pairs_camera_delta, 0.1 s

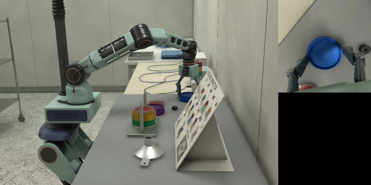R 277 22 1900, 5 96 29, 83 13 -55, 107. Base. Camera 1442, -4 -96 -28

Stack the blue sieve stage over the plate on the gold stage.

position x=+0 y=+0 z=+0 rotation rx=+0.0 ry=+0.0 rz=-0.1 grip=-8 | base forward=+0 left=+0 turn_left=+0.0
